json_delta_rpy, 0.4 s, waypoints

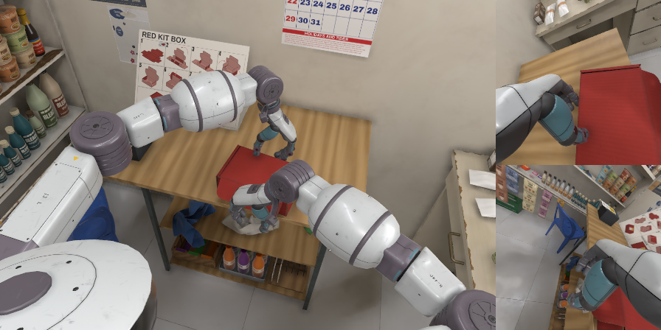R 670 -104 845, 2 -8 -100, 28 96 -7, 56, tips 22 20 153, 30 96 155, 6 97 156. L 898 -93 901, -14 35 -93, -35 86 38, 56, tips 21 -20 153, 30 -98 154, 5 -96 154. Base. Camera 75 -253 1720, 67 18 -72, 28 -96 2

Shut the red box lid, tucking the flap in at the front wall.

{"right": {"position": {"x": 2.8, "y": -1.1, "z": 4.2}, "rotation": {"roll": -0.4, "pitch": -0.8, "yaw": -0.4}, "thumb": {"thumb_x": -0.2, "thumb_y": -0.5, "thumb_z": 0.0}, "index": {"index_x": 0.1, "index_y": 0.1, "index_z": 0.0}, "middle": {"middle_x": -1.0, "middle_y": -1.0, "middle_z": -1.4}}, "left": {"position": {"x": 8.5, "y": 2.0, "z": -1.3}, "rotation": {"roll": 2.2, "pitch": -0.2, "yaw": -16.0}, "grip": 0.46, "thumb": {"thumb_x": 0.6, "thumb_y": 0.6, "thumb_z": 0.0}, "index": {"index_x": -0.3, "index_y": 3.7, "index_z": 0.1}}, "base": {"forward": -0.1, "left": 0.0, "turn_left": 0.0}}
